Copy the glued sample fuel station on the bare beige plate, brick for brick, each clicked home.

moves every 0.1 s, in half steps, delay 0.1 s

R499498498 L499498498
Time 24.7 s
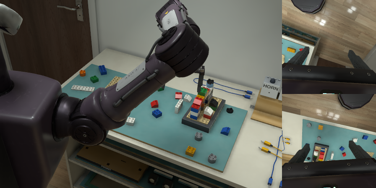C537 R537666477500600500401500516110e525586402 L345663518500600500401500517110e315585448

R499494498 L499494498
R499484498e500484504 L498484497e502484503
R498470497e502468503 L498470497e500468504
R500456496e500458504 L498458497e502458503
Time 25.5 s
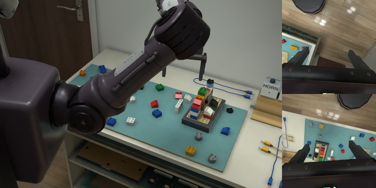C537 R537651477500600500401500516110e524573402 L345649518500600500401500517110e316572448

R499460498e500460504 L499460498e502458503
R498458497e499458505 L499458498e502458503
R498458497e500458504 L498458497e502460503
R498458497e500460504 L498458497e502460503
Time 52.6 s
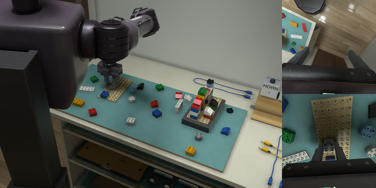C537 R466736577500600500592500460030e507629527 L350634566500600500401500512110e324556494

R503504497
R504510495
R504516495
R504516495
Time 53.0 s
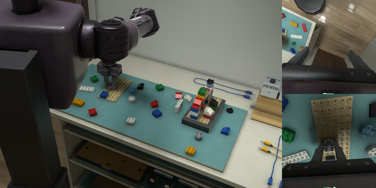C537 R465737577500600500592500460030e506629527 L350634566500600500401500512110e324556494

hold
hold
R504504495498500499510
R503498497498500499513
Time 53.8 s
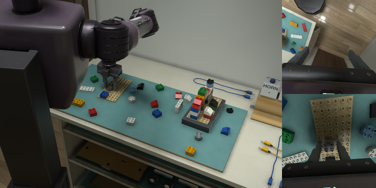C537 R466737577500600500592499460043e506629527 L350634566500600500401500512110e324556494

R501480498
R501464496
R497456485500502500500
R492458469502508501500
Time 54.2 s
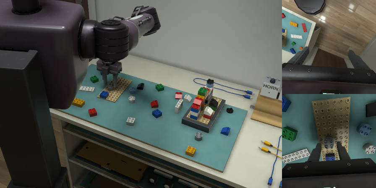C537 R465732576501600500592499460043e508627527 L350634566500600500401500512110e324556494

R484470447500522500500
R477484425500536500500e526502488
R467494403500550500500e526512485
R463500390500558500500e521524484
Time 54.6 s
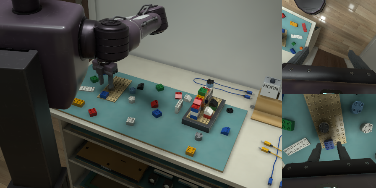C537 R460727561500600501578500438043e516626524 L350634566500600500401500512110e324556494

R462504387499558502500e516530485
R464504394499556502500
R471510410498548499500
R477518431498536499500
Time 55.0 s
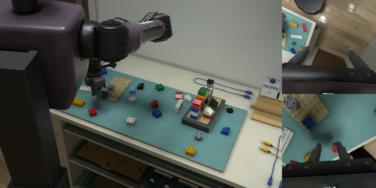C537 R452728540500600500550500413043e519631521 L350634566500600500401500512110e324556494

R485526453500520500500
R492530472
R498520487
hold
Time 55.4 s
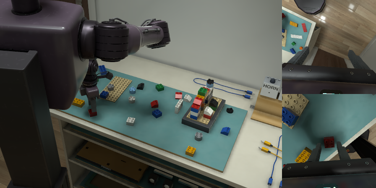C537 R449734532500600500539500408043e517637520 L350634566500600500401500512110e324556495

hold
hold
R501508498
R498516499
R498520496
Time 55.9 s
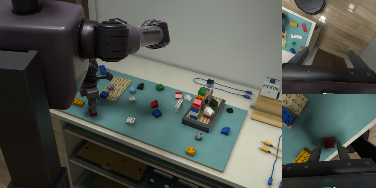C537 R449735532500600500539500408043e516638520 L350634566500600500401500512110e324556495

R501520496
R501516498
R501508498500500500460
R501502498500500500460
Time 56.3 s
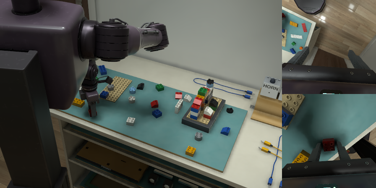C537 R449739532500600500539500408043e515640519 L350634566500600500401500512110e324556495

R501500498500500500460
hold
hold
R501500498502500501469
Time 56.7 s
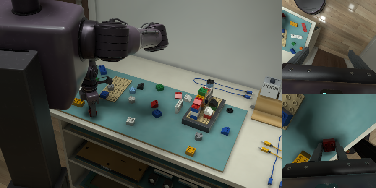C537 R449739532501600500539500408031e515640519 L350634566500600500401500512110e324556495

R501496498
R506480502
R511462512500496500500
R525458529500482500500
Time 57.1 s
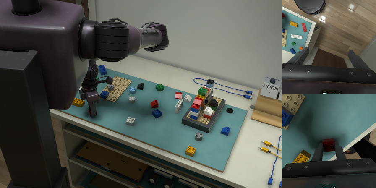C537 R449736532500600500539500408031e517638519 L350634566500600500401500512110e324556495

R541464551500464500500
R559472576500446500500
R569480592500434500500e517450504
R569484592499434502500
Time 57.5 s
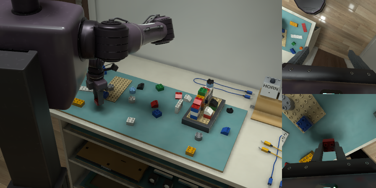C537 R459729546500600500566500425031e522628520 L350634566500600500401500512110e324556495

R562488584500440500500
R551504564501454498500
R536518544500470500500
R520530522502486501500
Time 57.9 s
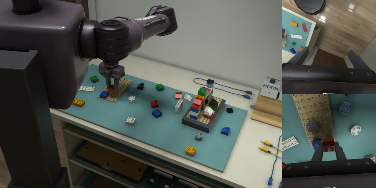C537 R472729563500600499590499457031e521624521 L350634566500600500401500512110e324556494

R508532506
R501520498
hold
hold
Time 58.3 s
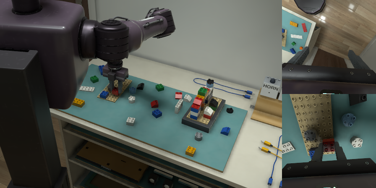C537 R473734565500600500592500460031e520626521 L350634566500600500401500512110e324556494

hold
hold
R503508497500498500500
R505516497
R501512498
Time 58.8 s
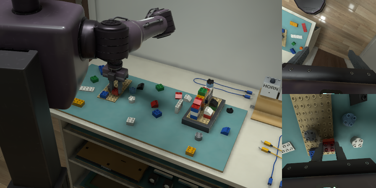C537 R474736565500600500592500460031e520627521 L350634566500600500401500512110e324556494

hold
R498500496
R500500494
R503500497
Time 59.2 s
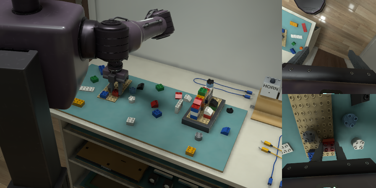C537 R473737565500600500592500461031e520628521 L350634566500600500401500512110e324556494

R506498500
R504500498
R500504497
R500510497
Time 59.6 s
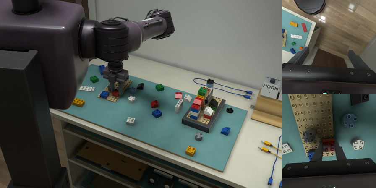C537 R474737565500600500592500460031e520628521 L350634566500600500401500512110e324556494

R501516496
R501516496
hold
hold
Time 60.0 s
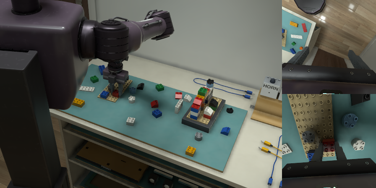C537 R474738565500600501592500460031e519628521 L350634566500600500401500512110e324556495

R500506497499500502510
R500500497499500502512
R500498497
R500498497500500500500
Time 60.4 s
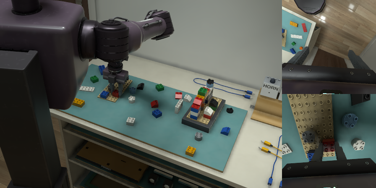C537 R474738565500600500592500460031e519628521 L350634566500600500401500512110e324556495

hold
hold
hold
R501496498
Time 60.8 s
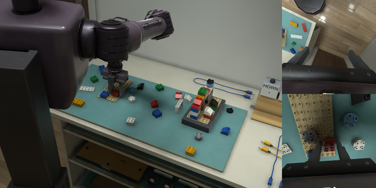C537 R473737565500600500592500461043e519628521 L350634566500600500401500512110e324556494

R501480498
R503462500
R516454503500502500500
R536456507500508500500
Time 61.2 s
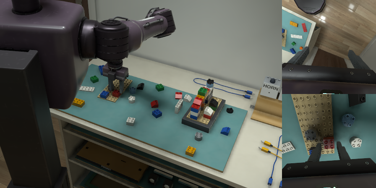C537 R475731565501600500592500460043e522625521 L350634566500600500401500512110e324556494

R564470517500522500500e529476485
R590486524499536502500
R610498531499546502500
R623502534500552500500
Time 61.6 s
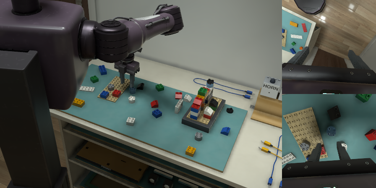C537 R493727571500600500579500439043e529622516 L350634566500600500401500512110e324556494

R625502535501554498500
R619502533501552498500
R603506527500544500500
R581512522500534500500
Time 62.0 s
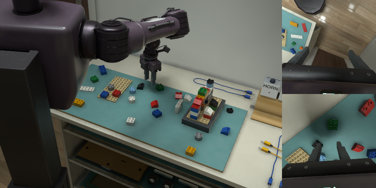C537 R519728578500600500550500414043e532624513 L350634566500600500401500512110e324556494

R551524514501520498500
R528532508
R512520502
hold
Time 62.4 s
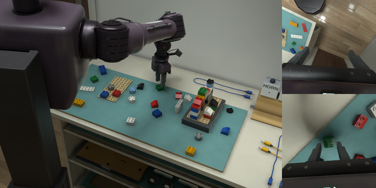C537 R526734581500600500542500409043e529627515 L350634566500600500401500512110e324556494

R500498497
hold
hold
hold
hold
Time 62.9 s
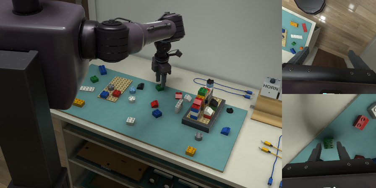C537 R527734581500600500543500409043e529628515 L350634566500600500401500512110e324556494

R497498497
hold
R498498496
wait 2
R497506497
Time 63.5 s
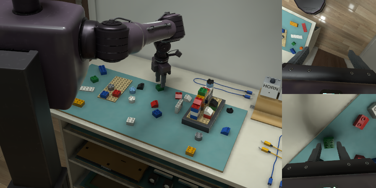C537 R526734581500600500543500410043e529628515 L350634566500600500401500512110e324556494

R495516496
R495520496
R500518497
R500512497
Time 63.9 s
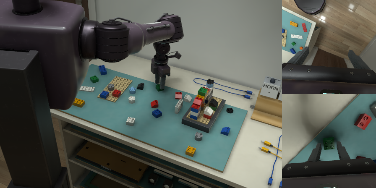C537 R526737581500600500543500410043e527630516 L350634566500600500401500512110e324556494

R500508497500500500460
R500504497500500500460
R500500497500500500460
hold
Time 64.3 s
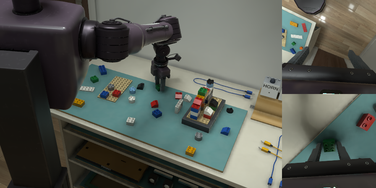C537 R526739581500600500543500410042e526631516 L350634566500600500401500512110e324556494

R498498496500500500464
hold
R500496497
R497480497
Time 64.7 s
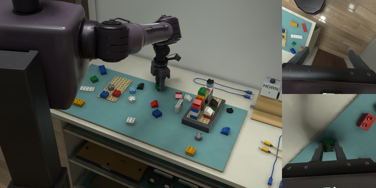C537 R526739581500600500543500410031e526631516 L350634566500600500401500512110e324556494

R490464497500498500500
R467460496500488500500
R444466495500476500500e499474504
R420474495500464500500e486478517
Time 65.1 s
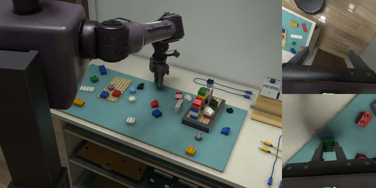C537 R521733580500600500548500412031e529626516 L350634566500600500401500512110e324556494

R402480495500454500500
R389484495500446500500
R386484495500444500500
R397488494499450502500
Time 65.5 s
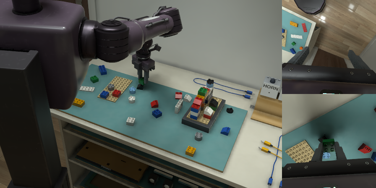C537 R499729580500600500577500436031e523623520 L350634566500600500401500512110e324556494

R416496494499458502500
R437510497500472500500
R456524497502484501500
R479530498
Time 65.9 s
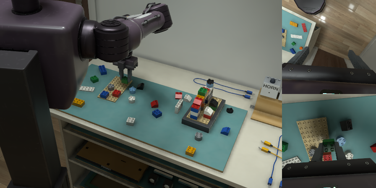C537 R482729580501600500591499459031e515624525 L350634566500600500401500512110e324556494

R494530498
R503518497
hold
hold
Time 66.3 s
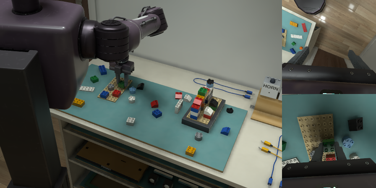C537 R480735580500600500592500460031e514627525 L350634566500600500401500512110e324556494

hold
R500506500
R500514500
R503510497
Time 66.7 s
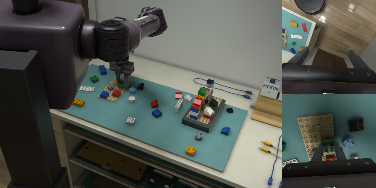C537 R480736580500600500592500460031e513628525 L350634566500600500401500512110e324556494

R505502494
R505500497
R506500500
R501500498
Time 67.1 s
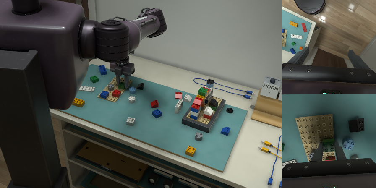C537 R480737580500600500592500460031e513628525 L350634566500600500401500512110e324556494

R498498496
R498500496
R503504497
R503510497
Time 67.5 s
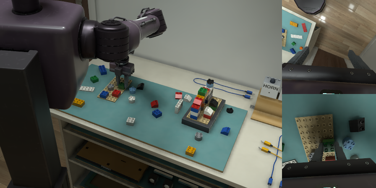C537 R480737580500600500592500460031e513628525 L350634566500600500401500512110e324556494

R504516495
R504516495
hold
R504512495
hold
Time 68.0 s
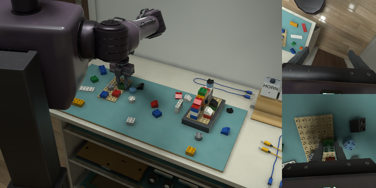C537 R480738580500600500592500460031e512629525 L350634566500600500401500512110e324556495

R504510495498500499510
R503506497498500499506
R503500497500500500512
R503498497
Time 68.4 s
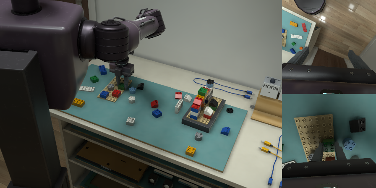C537 R480738580500600500592500460041e512629525 L350634566500600500401500512110e324556495

hold
hold
R500494497
R500480497
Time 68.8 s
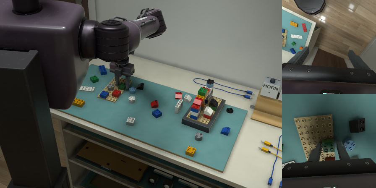C537 R480737580500600500592500460043e513628525 L350634566500600500401500512110e324556494

R501464496
R504454485e521470497
R506456468e532470490
R514468441500496500500e548476478
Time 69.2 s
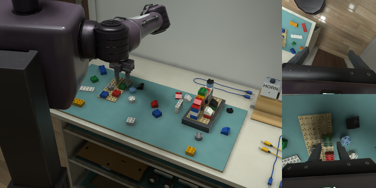C537 R480729577500600500592500460043e518622523 L350634566500600500401500512110e324557494

R517484418500494500500
R521496397499492502500
R523500383499490502500
R525500377500490500500
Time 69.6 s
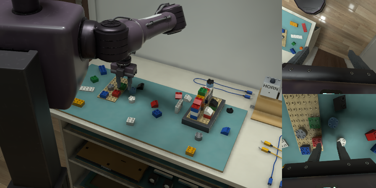C537 R485727556500600500594500466043e533620513 L350634566500600500401500512110e324556494

R527502376500490500500
R524502379499490502500e553492437
R522504385497490500500
R518508402498492499500
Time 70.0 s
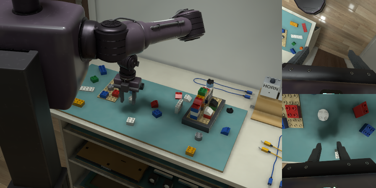C537 R490727530500600500596500473043e545619498 L350634566500600500401500512110e324556495

R515516421500494500500
R510526448
R506530471
R502520488
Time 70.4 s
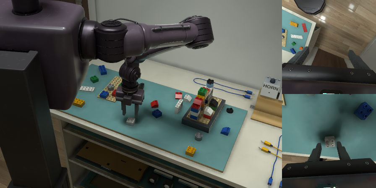C537 R492733517500600500597500476043e549621492 L350634566500600500401500512110e324556495

hold
R501500498
hold
R500500497
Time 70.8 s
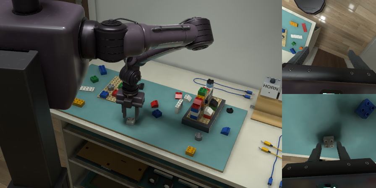C537 R492734517500600500597500475043e549621491 L350634566500600500401500512110e324556495

R498508499
R498516499
R500520497
R501518498
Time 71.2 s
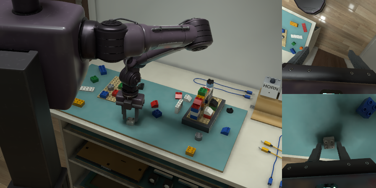C537 R492737517500600500597500476043e548623492 L350634566500600500401500512110e324556495

R501514498
R500510497500500500460
R498504499500500500460
R500500500500500500460
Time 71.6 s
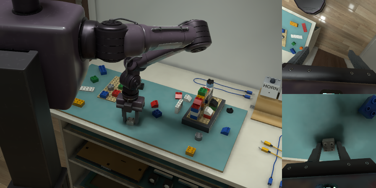C537 R492739517500600500597500475043e547624493 L350634566500600500401500512110e324556495

hold
hold
R500498497500500500490
R500496497500500500490
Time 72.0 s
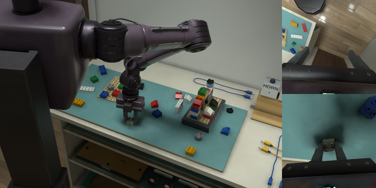C537 R492739517500600500597500475031e547624493 L350634566500600500401500512110e324556495

R499482502500500500490
R495466506e498480509
R482462521500502500500e489480525
R466464540500502500500e476492540
